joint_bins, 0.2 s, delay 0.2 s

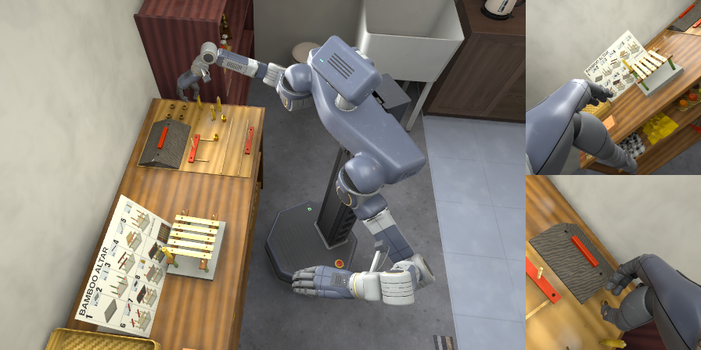R joints 94 63 -60 85 66 -78 -13, 416 -566 222, -1 0 -100, 99 -17 -1, 22, tips 15 28 124, 24 65 126, 6 65 125, -10 40 66, -22 39 60. L joints 100 70 -38 101 113 -104 -31, 313 408 395, 19 -15 -97, -77 60 -24, 96, tips 15 12 123, 21 -106 124, 4 -106 125, -13 -107 122, -28 -104 102. Torso joints 624. Base. Camera 550 594 1374, -20 -49 -85, -92 38 0

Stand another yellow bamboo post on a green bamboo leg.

128 128 132 96 134 137 100 58 128 128 128 128 128 128 128 128 128 128 128 128 128 128 128 128 128 128 128 128 128 128 255 128 128 128 128 128 128 128 128 128 128 128 128 128 128 128 128 128 128 128
